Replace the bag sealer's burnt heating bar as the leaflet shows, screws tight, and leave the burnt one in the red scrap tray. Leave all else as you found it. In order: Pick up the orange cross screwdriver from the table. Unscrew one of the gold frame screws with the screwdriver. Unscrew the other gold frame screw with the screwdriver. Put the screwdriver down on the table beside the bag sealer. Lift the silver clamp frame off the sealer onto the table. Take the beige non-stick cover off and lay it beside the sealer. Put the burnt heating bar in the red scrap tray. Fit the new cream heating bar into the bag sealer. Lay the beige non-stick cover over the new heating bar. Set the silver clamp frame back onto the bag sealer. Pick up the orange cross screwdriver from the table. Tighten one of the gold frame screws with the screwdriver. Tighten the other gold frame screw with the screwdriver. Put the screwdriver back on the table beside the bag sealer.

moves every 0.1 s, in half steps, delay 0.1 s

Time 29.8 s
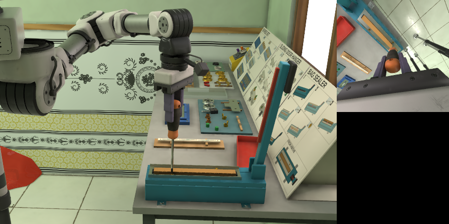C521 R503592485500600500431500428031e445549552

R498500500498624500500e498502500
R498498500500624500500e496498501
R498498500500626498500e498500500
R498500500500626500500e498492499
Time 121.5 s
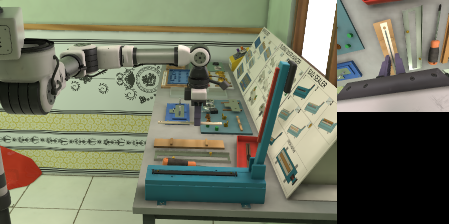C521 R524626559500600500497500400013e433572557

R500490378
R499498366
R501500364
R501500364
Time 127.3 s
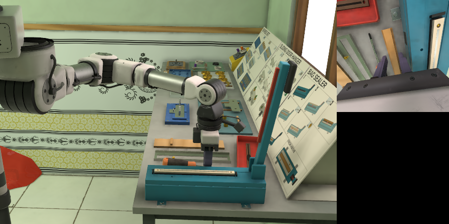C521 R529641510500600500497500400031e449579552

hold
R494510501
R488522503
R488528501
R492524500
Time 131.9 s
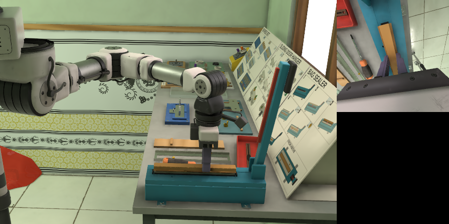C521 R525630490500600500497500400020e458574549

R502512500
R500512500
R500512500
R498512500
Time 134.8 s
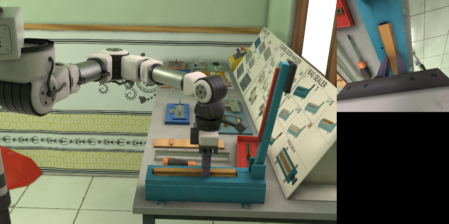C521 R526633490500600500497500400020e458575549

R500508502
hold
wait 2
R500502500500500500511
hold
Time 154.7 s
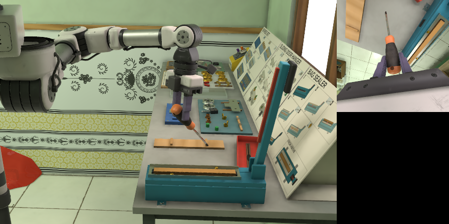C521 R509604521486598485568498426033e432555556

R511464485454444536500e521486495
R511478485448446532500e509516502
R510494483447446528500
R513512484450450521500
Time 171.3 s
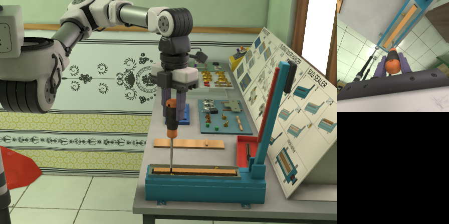C521 R503592486500600500589500453032e440538550

R498508500502402500500e498496499
R498512500500448500500
R500512498500510500500
R501508498499570502500
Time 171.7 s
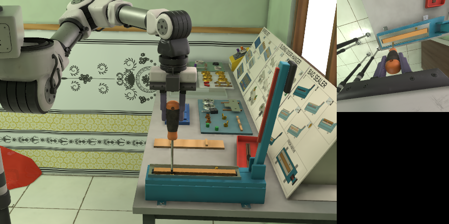C521 R503594486501600500600499491032e439538550

R501504498499610502500
R501504498499626502500e526566514
R500504498498628500500
R499504496498626500500e514534505
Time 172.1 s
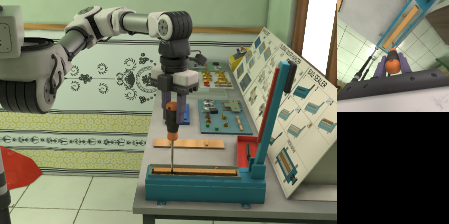C521 R503594485501600501563500422032e444549552

R499504496499626502500e505518505
R499504496499626502500e504502499
R499504496499628502500e504508501
R497504497499628502500e500500500
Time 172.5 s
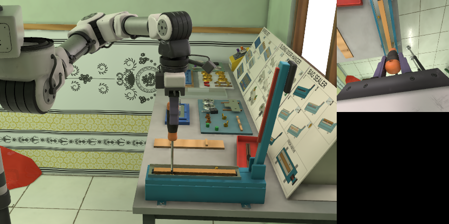C521 R503594485501600501481501402032e445550552

R497504497499628502500e502506501
R496504499499626502500e498500500
R496504499499626502500e502510501
R496504499499626502500e498500500
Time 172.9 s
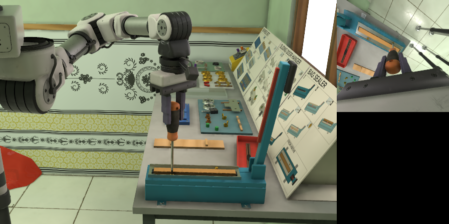C521 R503594485501600500412501452032e445551552

R496504499500628502500e502508501
R496504499500628502500e500500500
R496504501500628502500e502510501
R496504501499626502500e500498498
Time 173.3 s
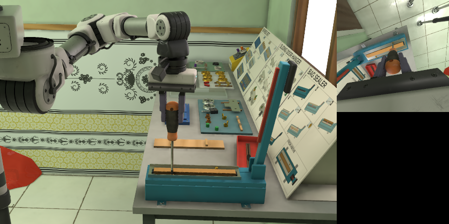C521 R502594485501600500407501537032e445551552

R499504502500626502500e499504502
R499504502500628502500e494492501
R499504502500628502500e500506502
R499504502500626502500e496494501
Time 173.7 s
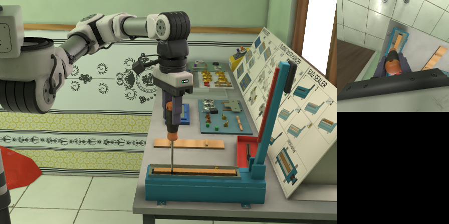C521 R502594485501600500469500595032e444551553

R499504502500600500500e498496499
R498504500500554500500
R498504500500518502500
R500504500
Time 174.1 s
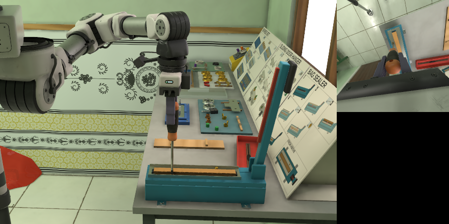C521 R502594485501600500513500599032e444551553

hold
hold
R498496500
R498488500500494500500
R498488499500452500500
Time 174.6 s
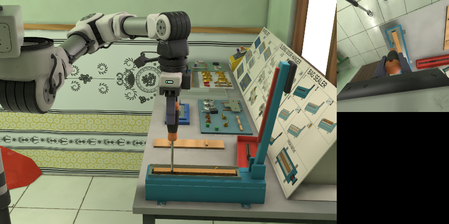C521 R502593485500600500513500599032e444550552

R500492498500406500500
R501498498500380502500
R501500498499376502500e478438485
R501500498500376500500e485462491
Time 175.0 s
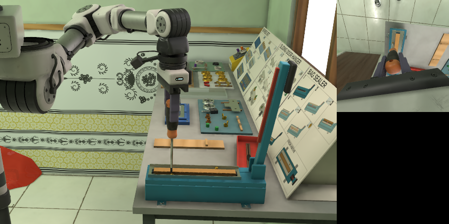C521 R502592485500600500451499587032e441540550

R502498500500376500500e493486498
R502498500500376500500e502504501
R502500501500374500500e500502500
R502500500502374500500e500494498
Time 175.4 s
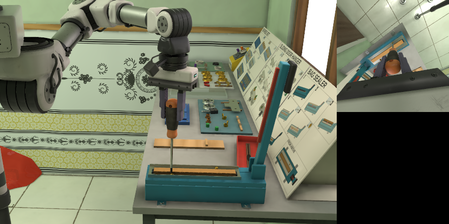C521 R502592485500600500402500519032e440538550

R502500500500376500500e502502500
R502500500500376500500e504506501
R502500501500376500500e502504500
R502500501500374502500e502502500
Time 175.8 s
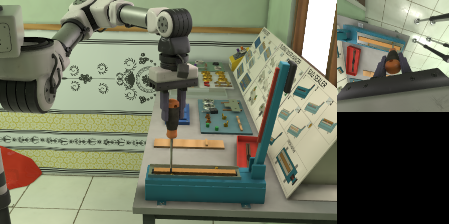C521 R503592484500600500423500437032e440538550

R500500502500374502500e498494499
R500500502500376500500e500500500
R501498504502376500500e498498500
R500498502502376500500e498500500
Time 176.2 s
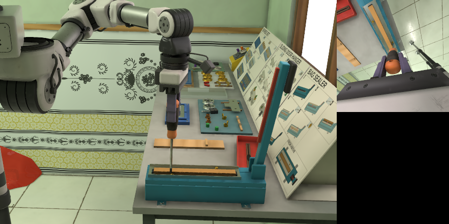C521 R503592485500600500499500400032e440538550

R500500502500374502500e498500500
R499500502500374500500e496496499
R499500502500374500500e498500500
R496502501500376502500e496494499
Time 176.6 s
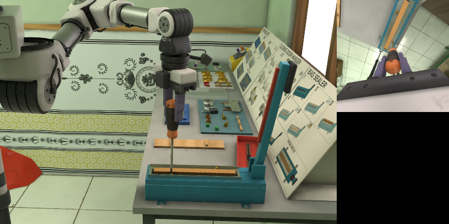C521 R503592485500600500576500436032e439538550

R498506500500384502500e500506502
R499510502500424502500
R500512500500476500500e505516505
R500510500500542500500e512530507
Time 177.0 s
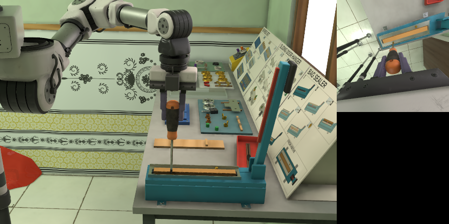C521 R503593486500600500600500496032e439539550

R501510498500594500500e517536508
R504510499500622500500e517538508
R501510498500628500500e517546510
R501510498498628500500e521556509
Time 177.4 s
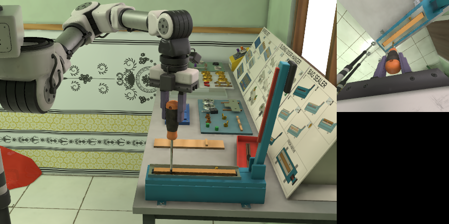C521 R503593486500600501578501438032e443546551

R501510496498628500500e512538507
R501510496496628501500e503522505
R499510496498628500500e499506502
R499510496496628501500e500512502
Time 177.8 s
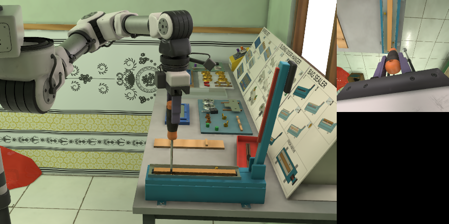C521 R503593485500600501503501400032e445550552

R499510496497628503500e497508505
R497510497497628503500e502512501
R497510495499628502500e499508504
R495510497499628502500e500510502
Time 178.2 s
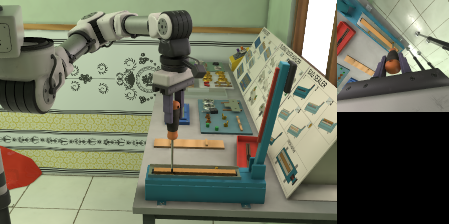C521 R503593485501600501425502434031e445550552

R495510497497628503500e496502501
R496510499497626505500e500510502
R496510499499628504500e500506502
R496510499499628504500e501512504
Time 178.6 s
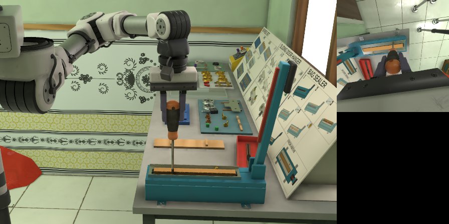C521 R503593485502600501401501515031e445551552

R494510501499628504500e500504500
R496510501501628504500e501510504
R496510501501628504500e499502502
R497510503501628504500e502502500
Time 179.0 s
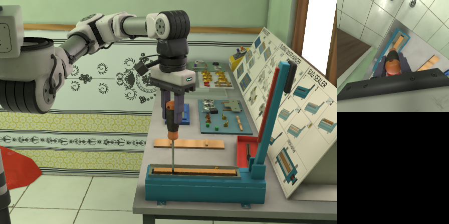C521 R502593485501600500449501586031e444552553

R497510503500620502500e495488497
R499510502500578502500e493482498
R498510500500534502500
hold
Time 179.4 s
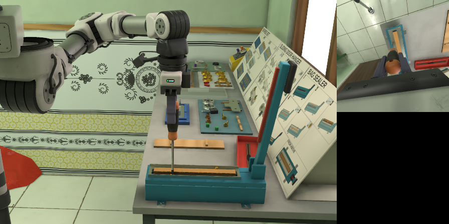C521 R502593485501600499512500599031e443549552

hold
R498502500
R498494500501494504500
R500492500501454504500
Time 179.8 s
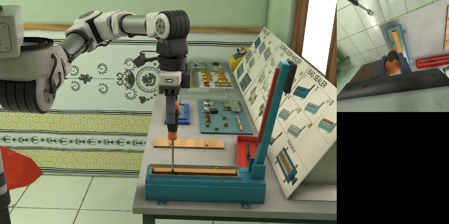C521 R502593485501600500513500599031e443549552

R500494498500408502500
R500498498500380500500
R500500498502376500500
R501500498500376500500e490470492
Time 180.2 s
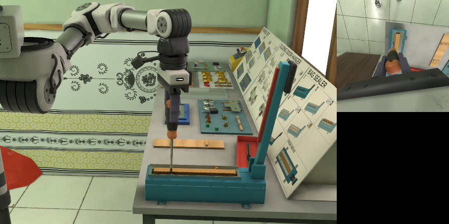C521 R502592485500600500451500587032e440539550

R502500500500376500500e502502500
R504498499500374500500e502504501
R504498499500374500500e504502499
R502500500500374500500e501498498
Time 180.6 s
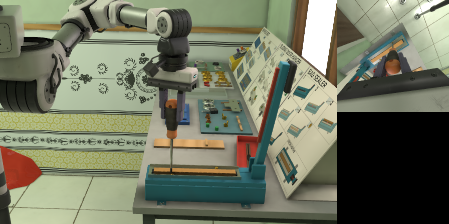C521 R502592485500600500402500519032e440538550

R502500500500376500500e500498498
R502500501500376502500e502500500
R502500501500376500500e502502500
R500500502502376500500e502504501
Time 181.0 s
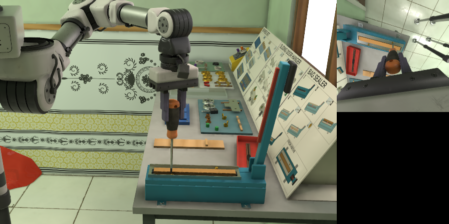C521 R503592484500600499423499437032e440538550

R500500502502374500500e504504499
R500498502500374500500e498496499
R500500502500376500500e498502500
R499500504500376502500e496496499
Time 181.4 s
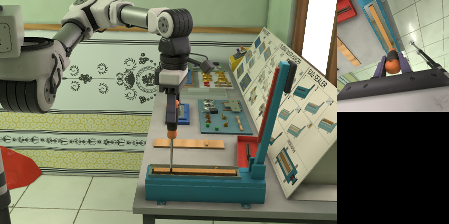C521 R503592485500600500499500400032e440538550

R500500502500376502500e499502502
R500498502500374500500e498498500
R498500500500374500500e496498501
R497502503500374502500e498502500
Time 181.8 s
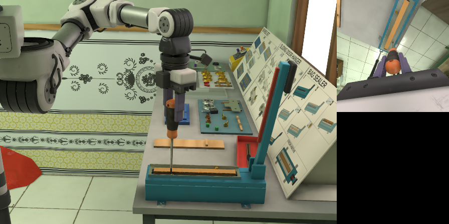C521 R503592485500600500576500435032e440538550

R498506500500384502500e498496499
R500510500502424500500
R500512500502476500500
R500510500500542500500
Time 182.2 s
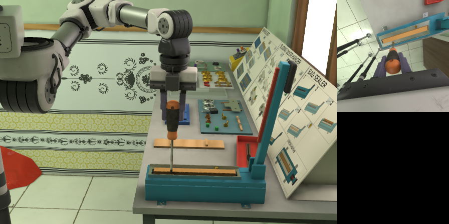C521 R503593485500600500600500496032e439537549

R502510500500594500500
R502510500500622500500
R501510498498628500500
R501510498498628500500
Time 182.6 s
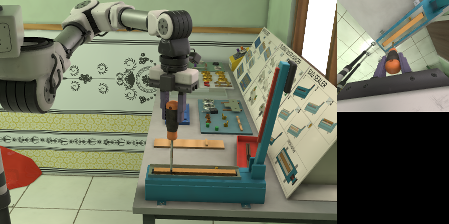C521 R503593485500600501578500438032e443545551

R501510496498628500500
R501510496498628500500e505522505
R499510496498628500500e504514501
R499510496496626501500e496500501
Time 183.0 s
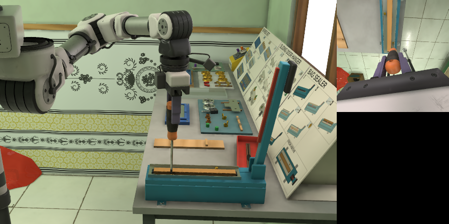C521 R503593485500600501502501400032e445550552

R497510497497628503500e502512501
R497510497497628503500e496500501
R497510497499628502500e503516503
R495510497499628502500e497504503
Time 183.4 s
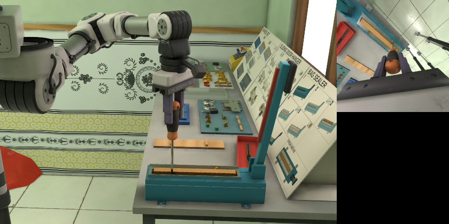C521 R503593485501600501425501434031e445550552

R496510499499628502500e501516504
R496510499499628502500e496502501
R496510499499628504500e504512501
R496510499499628504500e498500500
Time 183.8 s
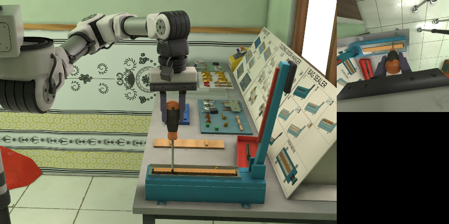C521 R503593485502600501401502515031e445551552

R496510501499628504500e502510501
R496510501499628504500e497502503
R497510503500628502500e502512501
R497510503500628502500e498502500
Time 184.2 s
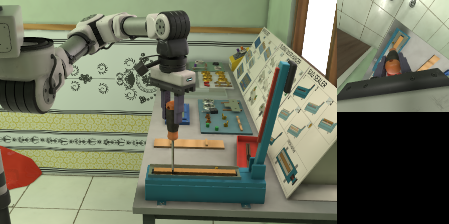C521 R502593485501600500449501586031e444551553

R499510502500620502500e502510501
R499510502501578504500
R498510500501534504500
hold
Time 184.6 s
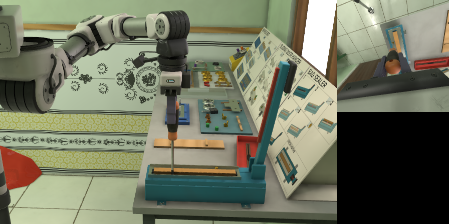C521 R502594485501600500512500599031e444553553

hold
R498500500500502502500
R498494500500494502500
R500492500500454502500
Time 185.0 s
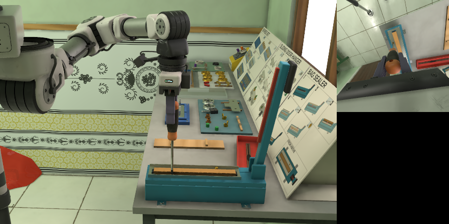C521 R502593485500600500512500599031e444552553

R500494498500408502500
R500498498500380500500
R501500498500374500500e476436487
R501500498500376500500
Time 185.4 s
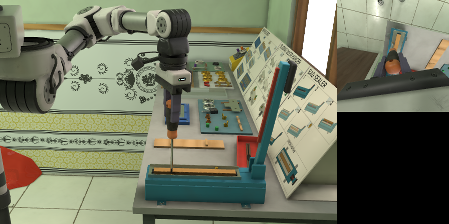C521 R502593485500600500442500581032e441542551

R501498498500376500500e492472492
R502498500500376500500e500496498
R502500501500374500500e502502500
R502500501500374500500e502502500
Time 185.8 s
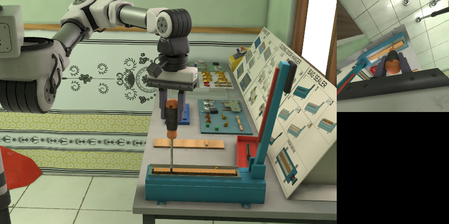C521 R502592485500600500400500508032e440538550

R502500500500376500500e502502500
R502500500500376500500e504502499
R502500501500376502500e504502499
R502500501500374500500e500496498
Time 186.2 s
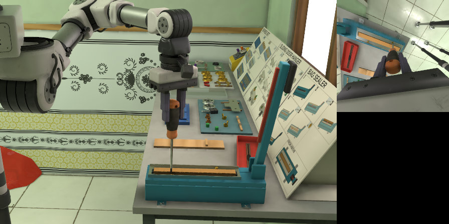C521 R503593485500600500430500429032e441538550

R500500502500374500500e500504500
R500498502502376500500e498496499
R500500502500376502500e500500500
R500500502500374502500e498498500
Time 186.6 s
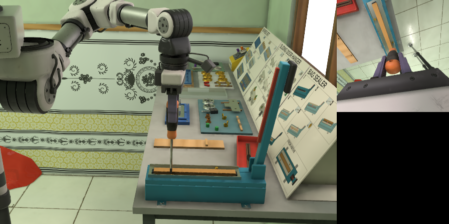C521 R503592485500600500510500400032e440538550

R499500502500374500500e496498501
R499500502502376500500e498502500
R499500502502376500500e496494499
R499502502500376502500e498500500
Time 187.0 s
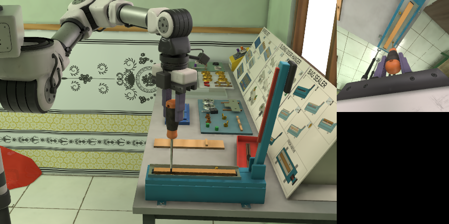C521 R503593485500600500583500444032e440538550

R499504502500382502500e494490500
R498510500500424500500
R500512498500476500500
R500510498500542500500
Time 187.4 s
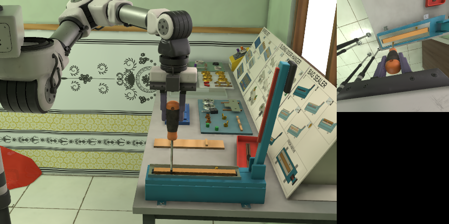C521 R503594486501600500600499495032e439537549

R500506498499592502500
R501504498499620502500
R501504498499626502500e519546510
R500504498499626502500
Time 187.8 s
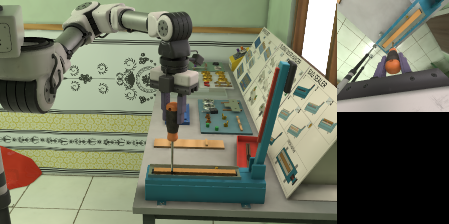C521 R503594485500600501571500430032e442545551

R499504496498626500500
R499504496499626502500e516538506
R499504496499626502500e509516502
R497504497499626502500e502506501
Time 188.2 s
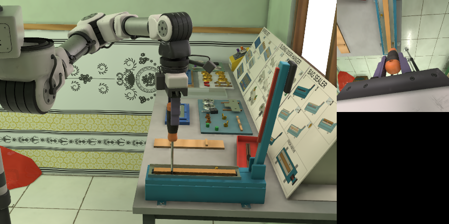C521 R503594485501600501493501400031e445551552

R496504499499626502500e500502500
R496504499499626502500e500504500
R496504499499626502500e500504500
R496504499500626502500e502502500
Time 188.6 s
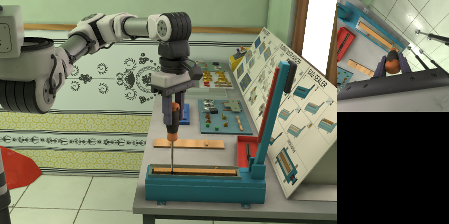C521 R503594485501600500420501440031e445551552

R496504499500620502500e500498500
R498504499500580502500
hold
R498504500500510502500
